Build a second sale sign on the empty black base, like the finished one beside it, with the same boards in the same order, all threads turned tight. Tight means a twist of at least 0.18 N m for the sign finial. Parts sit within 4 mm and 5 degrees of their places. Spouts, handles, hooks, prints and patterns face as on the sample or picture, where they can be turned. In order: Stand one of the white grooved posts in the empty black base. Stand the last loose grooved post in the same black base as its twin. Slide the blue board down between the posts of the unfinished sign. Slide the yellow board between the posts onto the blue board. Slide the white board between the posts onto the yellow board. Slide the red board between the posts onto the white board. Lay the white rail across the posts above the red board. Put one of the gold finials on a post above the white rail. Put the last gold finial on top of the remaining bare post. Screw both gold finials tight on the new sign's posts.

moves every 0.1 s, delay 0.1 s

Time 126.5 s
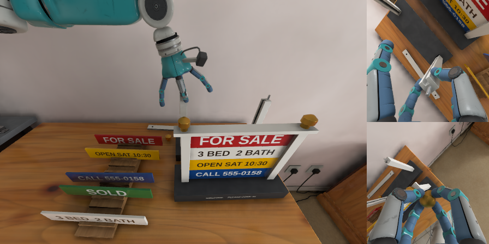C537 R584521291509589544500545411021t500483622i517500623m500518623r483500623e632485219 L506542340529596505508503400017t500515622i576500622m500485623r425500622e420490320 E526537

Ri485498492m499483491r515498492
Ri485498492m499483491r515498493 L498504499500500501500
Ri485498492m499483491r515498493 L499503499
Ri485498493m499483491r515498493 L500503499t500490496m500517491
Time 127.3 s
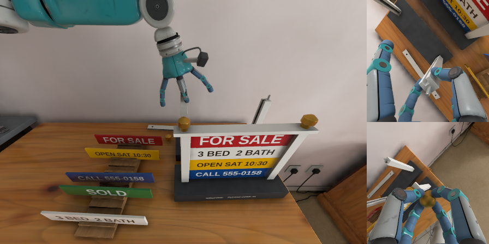C537 R584521291509589544500545411021t500483622i517500623m500518623r483500623e632485218 L506543340529596505508503400017t500516623i576500622m500485623r425500622e420490321 E526537

Ri485498492m499483491r515498493 L498508499500499501500
Ri485498493m499483491r515498493 L498509499
Ri485498493m499483491r515498493
Ri485498493m499483491r515498493 L498506499
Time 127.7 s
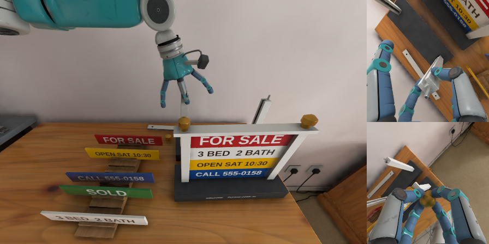C537 R584521291509589544500545411021t500483622i517500623m500518623r483500623e632485218 L506544340529596506509503400017t500516623i576500622m500485622r425500622e421490320 E526537

Ri485498492m499483491r515498493
Ri485498492m499483491r515498493
Ri485498492m499483491r515498493
Ri485498493m499483491r515498493
Ri485498493m499483491r515498493
Ri485498493m499483491r515498493
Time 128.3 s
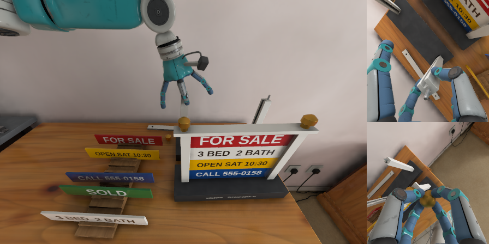C537 R584521291509589544500545411021t500483622i517500623m500518623r483500623e632485218 L506544340529596506509503400017t500516623i576500622m500485622r425500622e421491320 E526537

Ri485498493m499483491r515498493
Ri485498492m499483491r515498493 L498503499
Ri485498492m499483491r515498493 L498502499
Ri485498492m499483491r515498493 L498501499m500515492
Ri485498493m499483491r515498493 L499500499
Ri485498493m499483491r515498493 L499498499
Ri485498493m499483491r515498493 L499497499
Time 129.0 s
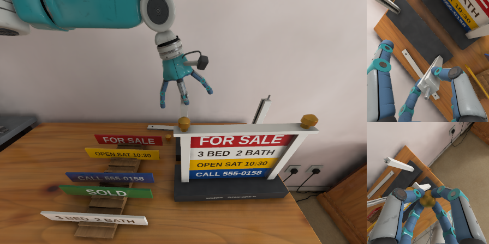C537 R584521291509589544500545411021t500483622i517500623m500518623r483500623e632485218 L506544339528596505509503400018t500516623i576500622m500485622r425500622e420490320 E526537

Ri485498493m499483491r515498493 Lt500488494
Ri485498492m499483491r515498493 L500497500
Ri485498492m499483491r515498493
Ri485498492m499483491r515498493 L500497499
